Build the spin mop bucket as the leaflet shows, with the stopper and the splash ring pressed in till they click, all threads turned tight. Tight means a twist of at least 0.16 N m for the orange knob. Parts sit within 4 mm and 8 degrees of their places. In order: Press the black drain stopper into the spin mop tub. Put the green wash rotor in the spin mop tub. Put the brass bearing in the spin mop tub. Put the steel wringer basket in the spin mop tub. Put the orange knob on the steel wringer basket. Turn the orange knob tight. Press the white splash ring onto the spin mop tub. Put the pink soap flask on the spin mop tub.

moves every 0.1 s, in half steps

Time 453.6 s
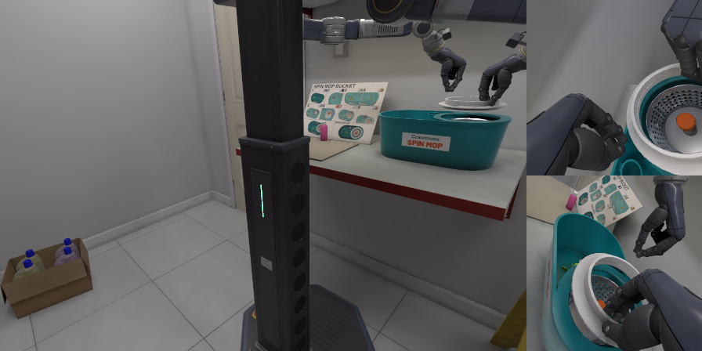C521 R668535465496599511483488598000t515537624i524553625m506550626r490543556l478542551e626486377 L663528506500600500400500503000t515458624i524449625m506450625r490459561l479460555e565472541

R498522500e503504505
R500534500 L497508491
R500532500 L503528472
R496524499 L504542462
R496518497 L501542468
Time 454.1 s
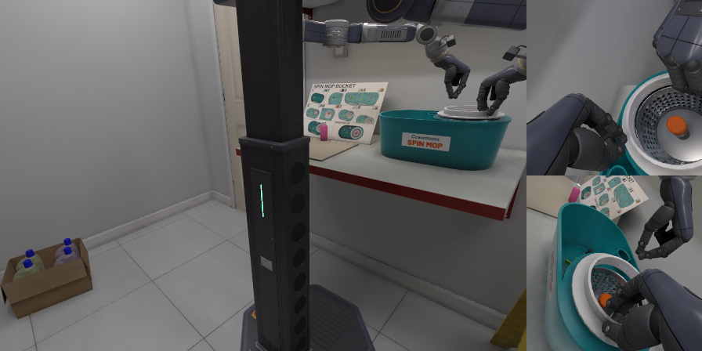C521 R669543465496599510483489598000t515537624i524553625m506550626r490543556l478542551e626489378 L665534501500600500400500503000t515458624i524449625m506450625r490459561l479460555e567475537

R498512498500500498500 L499538480e508514479
L497532491
R496500501 L497524495
L496512499
hold
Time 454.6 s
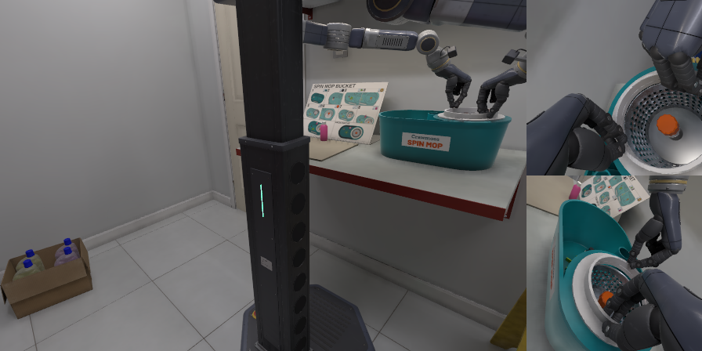C521 R669545465497599510483489598000t515537624i524553625m506550626r490543556l478542551e626490378 L665541499500600500400500503000t515458624i524449625m506450625r490459561l479460555e568478534

hold
L496498499
hold
R496504501 L496504499
R496510501 L496510499
R496512501 L496514499t501493498i499504499m500503498
R498514502 L496518501t503481492i497510496m499509495
R498514502 L498518502t505470484i495516492m498514491r500499499l500500499
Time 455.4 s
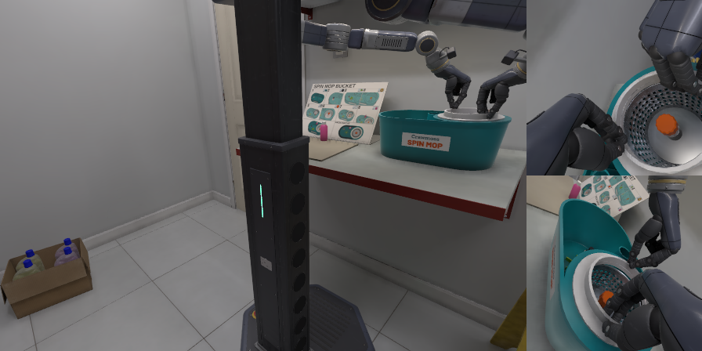C521 R669545464498599511483489598000t515537624i524553625m506550626r490543556l478542551e626490379 L665542499501600500400501503000t515456623i523451625m506451625r490459560l478460555e568479534

R498516502 L500520500t505470483m498514491r500499498l500499498
L500522500r500499497
R497518504 Lt504474485i494512494l500499498
Li494511495m497511493r500499498l500499498
Rt502521491i497490495m499488493 Lt504476485i495510495r500499498
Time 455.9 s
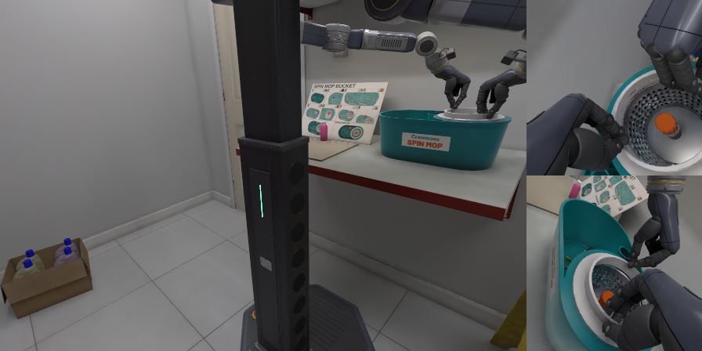C521 R669545464498599510483490598000t515537624i524553625m506550626r490543556l478542551e626490379 L664542499501600500400501503000t517453622i526452625m508452624r490458557l478458552e568479534

Lt504476485
Lt504477485m496510494
R500516502t503517494i499492497m504489494 Lt504478485i495510495
R500508502t501507498i500497499m502496498 L500510498t503485490i496506497m495504497r500500502l501501501
R500500502t500499500i500501500m498500500 L500500500t502502498i499495501m496494501r500503503l501501503
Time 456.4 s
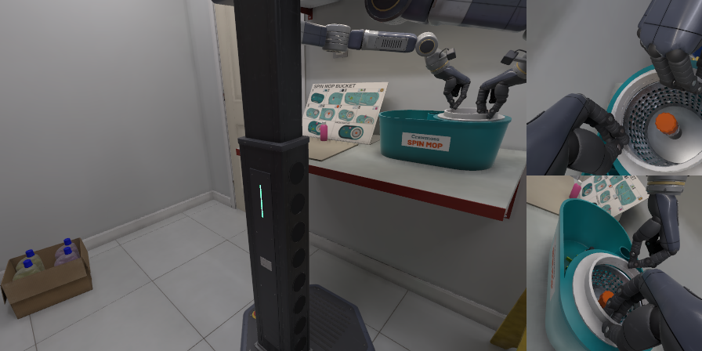C521 R669545465497599510483490598001t516536624i524553625m505550626r490543556l478542551e626490379 L665543499500600500400500503000t517453619i527452624m505453623r490458557l478458552e568479534

R498498502t499498500i500502500m495502500 L490474510502498500500t501515502i501486503m498485504r500502508l501503506
R496494501t499497500i500503500m498503500 L477444527t501519503i500485503m499484504r500501505l501502506
R491468507t498496500i500504500m498504500 L454448553500496500500t500514503i500491501m500490502r500500503l500501504
R483438517t498488500i500512500m499515499r500500503l500499501 L436472576t499505501m501497500r500500502e454480579
R462442542498500500500t500480500i500519500m501522499r500499504l501498505e517466505 L428488587500496500500t499500502i499501499m501500500r500500502l500500502e441486583
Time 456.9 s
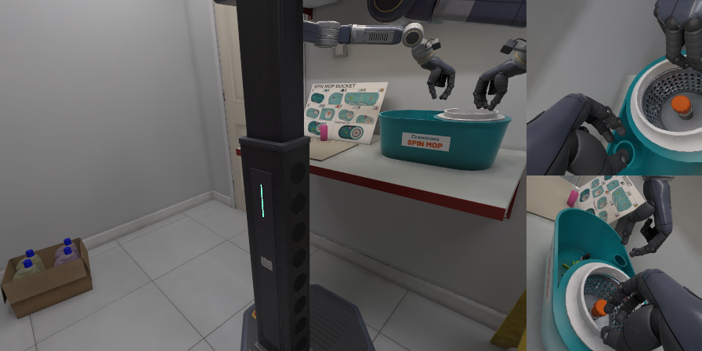C521 R667537467497599510483489598021t514527624i523562625m501561625r490543558l478541552e626488378 L655534512500600501400500500017t517470622i526438627m504437627r490460564l478461558e561474547

R444464568t500476501i500526501m501526500r500496505l500499504e524468514 L428492587500496500500t499499501i498501499m501501499r500500502e435492574
R434488580i500521500m503521500r500498505l500499503 L431492586500496502500t499498501m501501499r500500502e429494569
R431504582498502500500t500492500i500512500m504513500r500501504l501498503 L431494586500496502500m501501500e426496563
R429510581r500501503l501499503 L429494585m501501500e425496556
R429510583r500500502 L429494585500496500500e423496550
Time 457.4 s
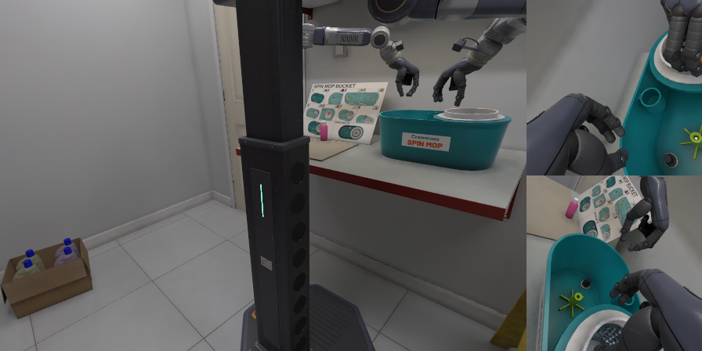C521 R649536489497600508484492598065t514507624i524587625m506587625r490541564l479539558e634482385 L636532536500600501400500497014t516468623i524439626m506438626r490460566l478461560e541472567

R427508585500500500500m501500500l500500502 L428494587t499499501e417500545
R427508585498502500500r500499501 L428492587500496500500i499501500m500501499e419504537
R427510583l500500501 L428494587500496502500e418506531
R427508583r500500501 L429494585500496502500e423502523
R427510583498502500500 L429496585500496500500e420500519
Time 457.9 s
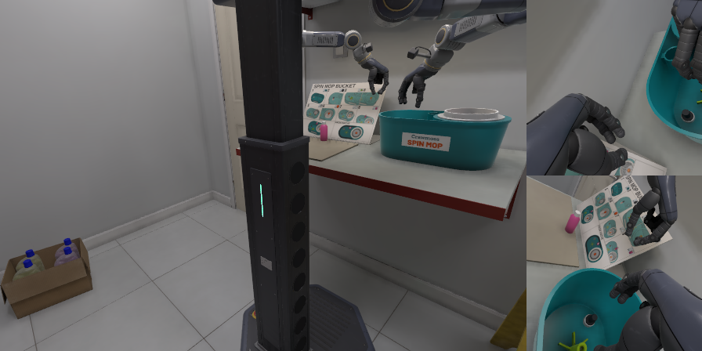C521 R630539513497600506484493599066t514506624i524587625m506587625r490540566l478539559e645476405 L618531560500600500400500493012t515467624i523440626m506440625r490460566l478461560e518472577

R429510583 L429494585500496500500e421506513
R429508583e516506606 L429494585500496500500e426506506
R427508581498502500500 L431494586500496500500e433510503
R429510581 L431494586e437512499
R429510583 L429494585500496502500e442512496
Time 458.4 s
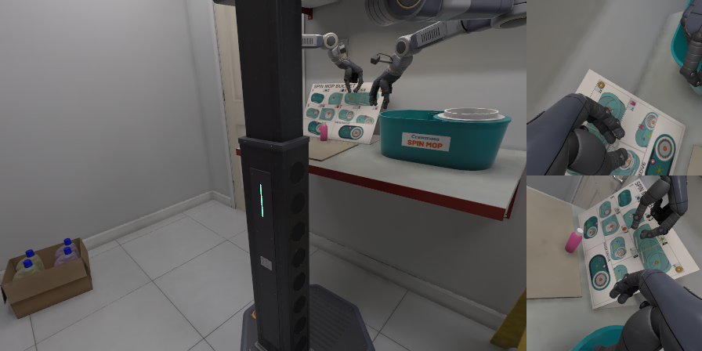C521 R611542536498600504485496599066t514506624i524587625m506587625r490540566l478539559e649476435 L599529583500600500401500490012t515467624i523440626m506440625r490460566l478461560e496474578

R429510581498500498500 L429494585500496502500e448510495
R429508581 L431492586500496500500e454508494
R429508581500502500500 L431492584502496500500e457516491
R429506581500502500500 L431492584502496500500e469510493
R432510580 L434496580500496500500e477508494
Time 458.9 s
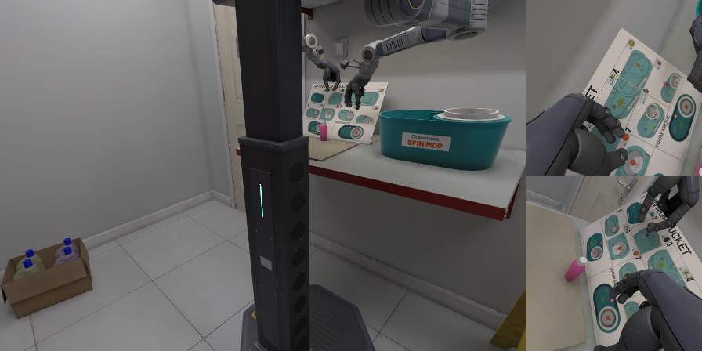C521 R592544559499600502486498599066t514506624i524587625m506587625r490540566l478539559e640479464 L580528607499600500401500486012t515467624i523440626m506440625r490460566l478461560e483476576

R430512579498502500500 L437496574500496500500e483510495
R431508582 L449494560
R432508580 L464496543502498500500
R434512576500500498500e417512573 L482496521
R440518569e414512564
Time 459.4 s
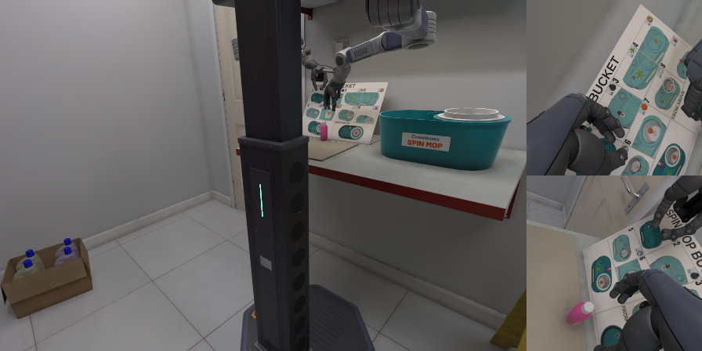C521 R573548581499600500487500599066t514506624i524587625m506587625r490540566l478539559e620482487 L570527620500600500401500484012t515467624i523440626m506440625r490460566l478461560e479478575

R460528546500500500500e431518545
R483538519
R497528504 L501498496
hold
hold
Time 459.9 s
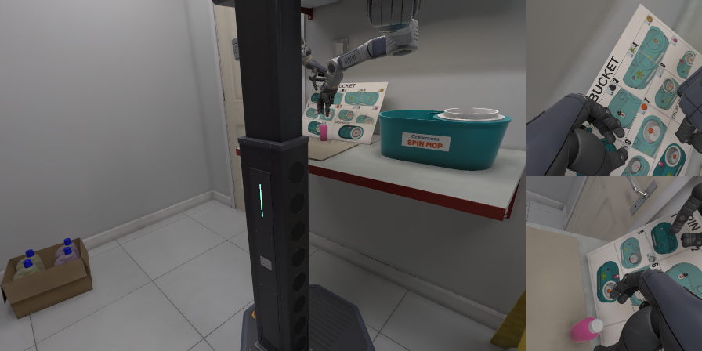C521 R569554586499600500487500599066t515506624i524587625m506587625r490540566l478539559e610486493 L570527620500600501401500484012t515467624i523440626m506440625r490460566l478461560e479478575

L499498496
hold
hold
R501498496 L501498496
R503498494 L503498492
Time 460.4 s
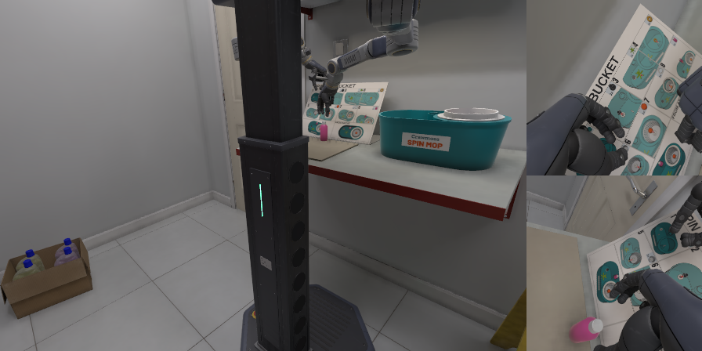C521 R569554586499600500487500599066t515506624i524587625m506587625r490540566l478539559e611486493 L570527620500600501401500484012t515467624i523440626m506440625r490460566l478461560e479478575

hold
R501498494 L503498494
hold
hold
R499526496500502498500t500505500i500496500m500496500
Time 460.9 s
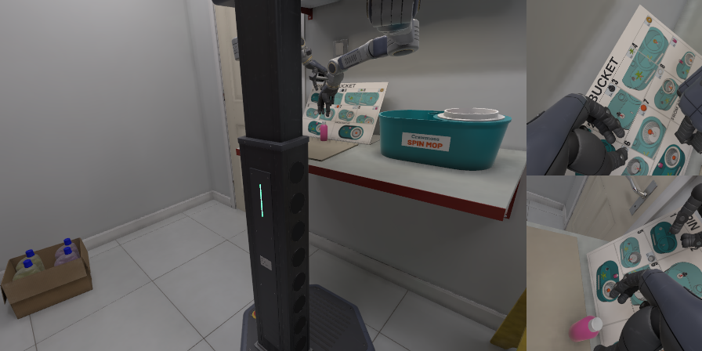C521 R570554586499600500487500599066t515507624i524587625m506587625r490540566l478539559e611486492 L570527620500600501401500484012t515467624i523440626m506440625r490460566l478461560e479478575

R497552495t500506500i500495500m500495500
R497562495i500495500m500495500
R499558496500500500500t500505500i500495500m500495500e477528504
R501548496t500504500i500495500m500495500
R501532496t500504500i500495500m500495500
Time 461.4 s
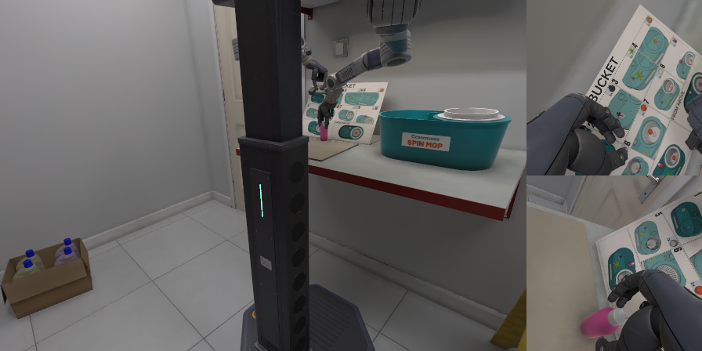C521 R569570586500600499488501599049t515515624i523578625m506579625r490540566l478539559e606493493 L570527620500600501401500484012t515467624i523440626m506440625r490460566l478461560e479478575

R501516496t500504500i500495500m500495500
Rt500504500i500495500m500495500
Rt500504500i500495500m500495500
Rt500504500i500495500m500495500
Rt500504500i500495500m500495500
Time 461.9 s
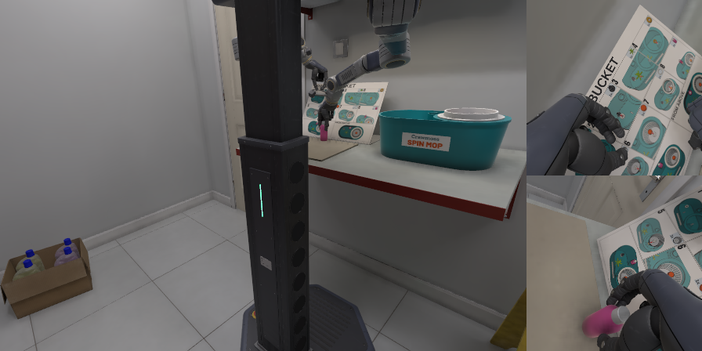C521 R569571586500600500488500599036t515520624i523571625m506571625r490540566l478539559e605494493 L570527620500600501401500484012t515467624i523440626m506440625r490460566l478461560e479478575

Rt500504500i500495500m500495500
Rt500504500i500495500m500495500
Rt500499500i501500500m500494500
Rt501505499i500498499m500498499r500500499
Rt501511498i499496499m500497498r500500497l501501498
Rt501515497i499494499m500496498
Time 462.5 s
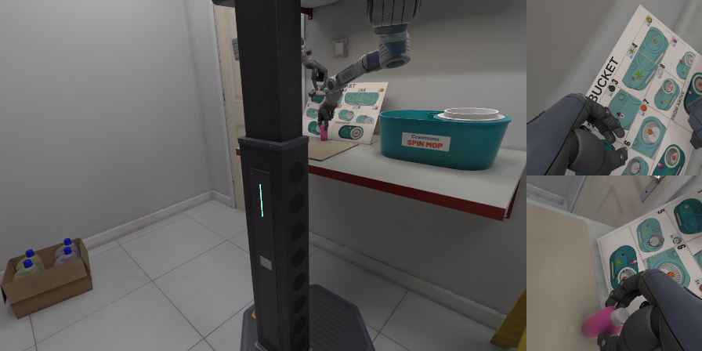C521 R569571586500600500488500599030t515522624i524567625m506567626r490540565l478539559e605494493 L570527620500600501401500484012t515467624i523440626m506440625r490460566l478461560e479478575

Rt500510498i499496499m500496498r500500497l501501497
R501494496t500511498i499494499m500494498r500500497
R501464494500502500500r500500497l500500498
R505430493500504500500r500500497l500500498
R515406486500504500500t501512497i499494498r500500497l500500498e540448493
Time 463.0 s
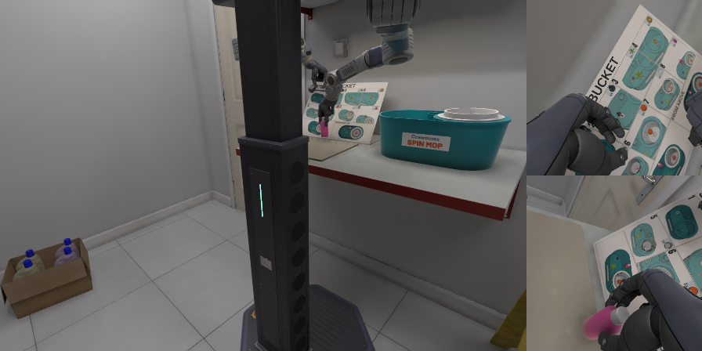C521 R570564586500600500489500599029t515523624i524567626m506567625r490540560l479540555e609491492 L570527620500600501401500484012t515467624i523440626m506440625r490460566l478461560e479478575

R526400476500504500500t501514497i499493498m500493498l500501498e549444486
R543404463500506500500t501515497r500501497l500501498e560450472
R555416453500506500500l500501498e566454458
R568434445500506500500l500501498e568464449
R576450438r500501499e567472438
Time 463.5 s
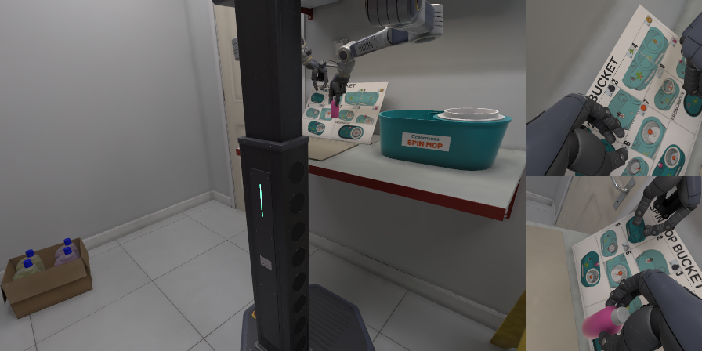C521 R582541576500600500494500600029t515523624i524567625m506567626r490541557l478541552e626477483 L570527620500600501401500484012t515467624i523440626m506440625r490460566l478461560e479478575

R580460435500504500500e565480430
R582466433500506500500e559482425
R582470433498506502500r499501499e551484426
R582472433498504502500e546486421
R584470433500504500500e540490418
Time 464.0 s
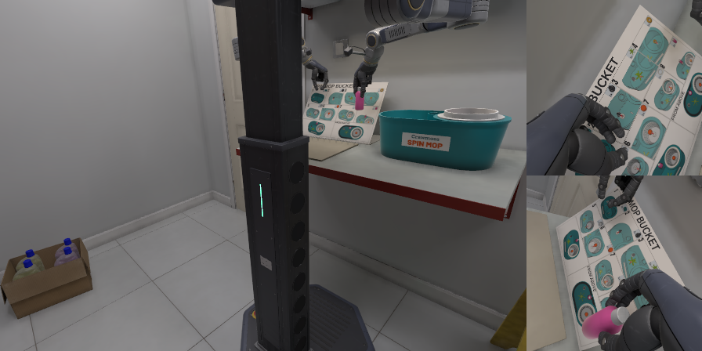C521 R605532558500600500499500600029t515523624i524567625m506567626r490542556l478542551e641472462 L570527620500600501401500484012t515467624i523440626m506440625r490460566l478461560e479478575

R585470431500504500500e534490417
R583472431498504500500e528488418
R582472433498504500500e522492419
R582470433500504500500e515496421
R582472433500506500500e511498421
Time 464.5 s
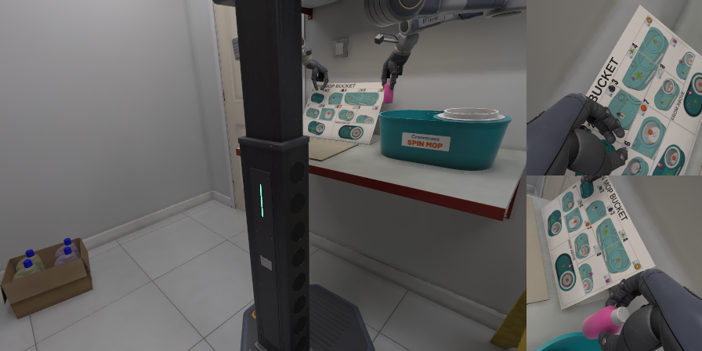C521 R628524541500600500503500600029t515523624i524567625m506567626r490543556l478542551e649469438 L570527620500600501401500484012t515467624i523440626m506440625r490460566l478461560e479478575

R584472433500506500500e505496426 Le504500501
R582472433500504500500e500498431 Le504500501
R582470433500504500500e497500437 Le504500501
R582476435498504500500e496504442
R575502440498506500500e494512452 L498498498
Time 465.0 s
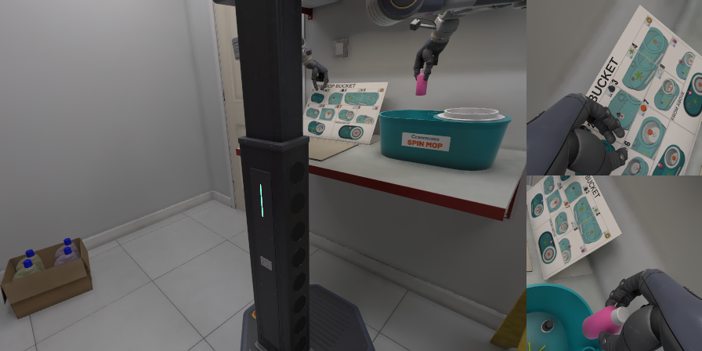C521 R651517523500600500507500600029t515523624i524567625m506567626r490543556l478542551e648469418 L570527620500600501401500484012t515467624i523440626m506440625r490460566l478461560e479478575

R561528450500506500500
R538542470500504500500
R514542488500504500500
R501528496
hold
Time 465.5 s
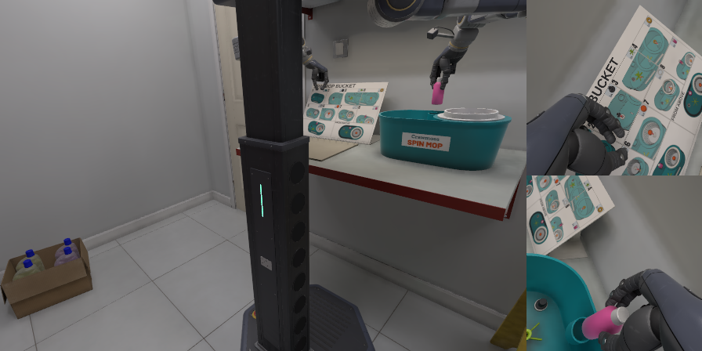C521 R660526516500600500511500599029t515523624i524567625m506567626r490543556l478542551e647476412 L570527620500600501401500484012t515467624i523440626m506440625r490460566l478461560e479478575

hold
hold
R500522498
R502544500e499518504
R500542500
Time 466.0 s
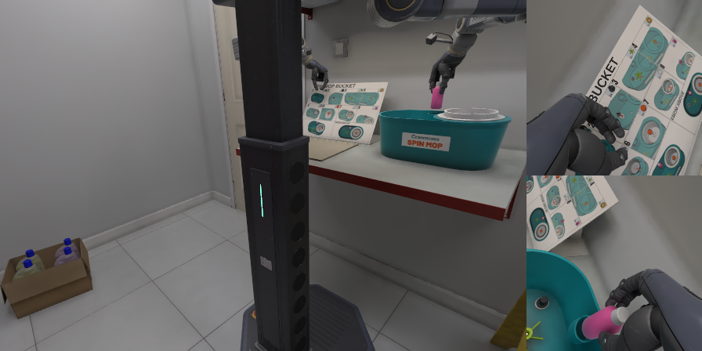C521 R660531516500600500511500599029t515523624i524567625m506567626r490543556l478542551e647478413 L570527620500600501401500484012t515467624i523440626m506440625r490460566l478461560e479478575

R498532500
R498532498
R499538496
R498536498
R500528498
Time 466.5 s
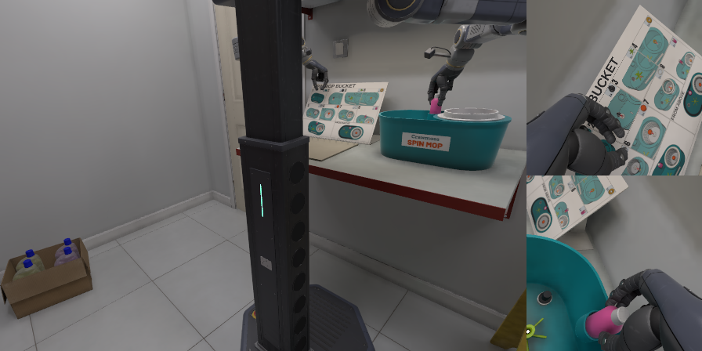C521 R660541516500600500511500599029t515523624i524567625m506567626r490543556l478542551e646483413 L570527620500600501401500484012t515467624i523440626m506440625r490460566l478461560e479478575

R498514498
hold
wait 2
Rt500507499i500496500m500496499
R500498498t500501500i500500501m500499500
Rt500499500i500502500m500502500
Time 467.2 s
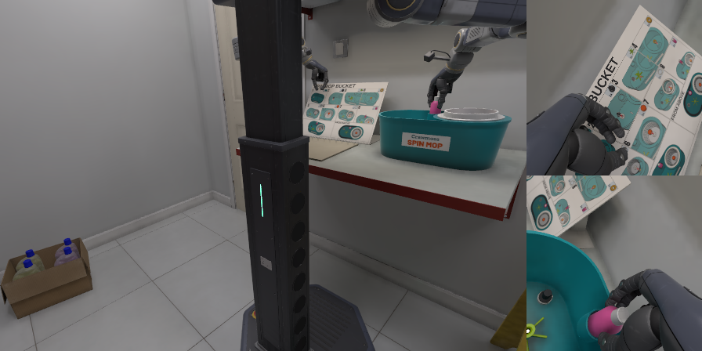C521 R660543516500600500511500599031t515522625i524568626m506567626r490543556l478542551e646484413 L570527620500600501401500484012t515467624i523440626m506440625r490460566l478461560e479478575

R498494498t500498500i500503499m500503500
R495472493t500497500i500504499m500504500e503482496
R488446488t500493500i500508500m500509500r500499502l500499501e502468486
R474432475t500492500i500510500m500511499r501497503l501497503e500462478
R462428461502498500500r500498506l501498505e494464464
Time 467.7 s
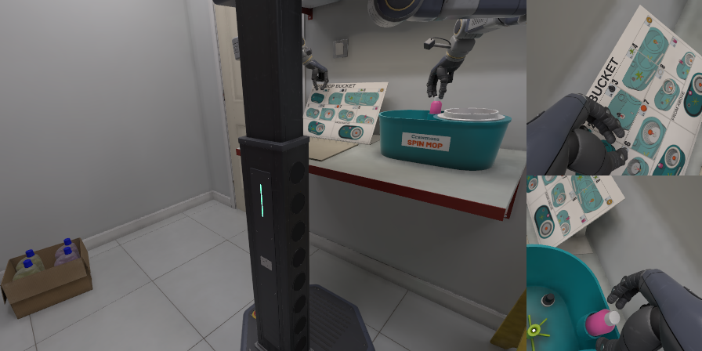C521 R656531513500600500511500599049t515514625i524578625m507579625r490540558l478539553e646478410 L570527620500600501401500484012t515467624i523440626m506440625r490460566l478461560e479478575

R455430452r500499504l501499503e489460456
R452436449500500500500m500501500r500500503l500500502e486466453
R453442453r500500502l500500502e486468461
R458448458r500500502e484472463
R467458466r500500502e487478471
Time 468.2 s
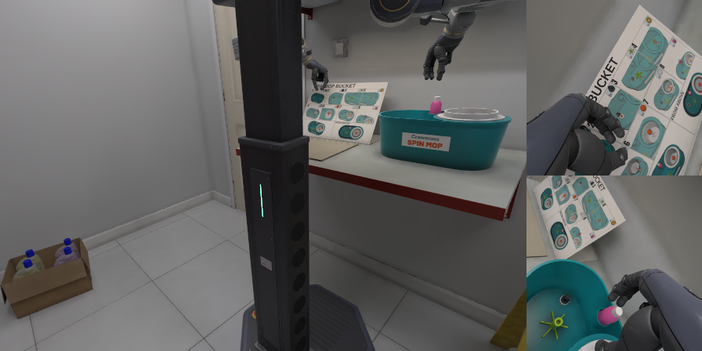C521 R645515500501600501511499599054t515512624i524580625m507581625r490540563l478539557e642469397 L570527620500600501401500484012t515467624i523440626m506440625r490460566l478461560e479478575

R476468476r500500502l501500502
R486484487r500500502
Rr500500502
Rl500500501
hold
